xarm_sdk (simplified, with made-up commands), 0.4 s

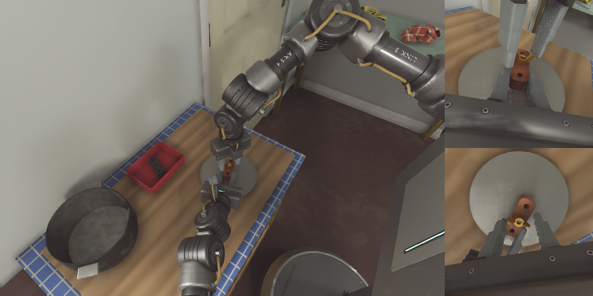R 547 -43 75, 0 0 -100, -50 -87 0, 45. L 538 -18 48, 33 -89 -33, -94 -35 0, 26. Base. Camera 339 349 706, 32 -54 -78, -85 -53 2
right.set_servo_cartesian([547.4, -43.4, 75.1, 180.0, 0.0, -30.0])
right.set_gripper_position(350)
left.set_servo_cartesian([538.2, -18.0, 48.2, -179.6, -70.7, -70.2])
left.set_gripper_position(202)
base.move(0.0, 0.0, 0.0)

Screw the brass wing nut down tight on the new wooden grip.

right.set_servo_cartesian([548.0, -43.6, 70.6, 179.9, 0.0, 1.2])
right.set_gripper_position(41)
left.set_servo_cartesian([538.2, -18.0, 46.3, -180.0, -69.9, -69.7])
left.set_gripper_position(0)
base.move(0.1, 0.0, 0.0)
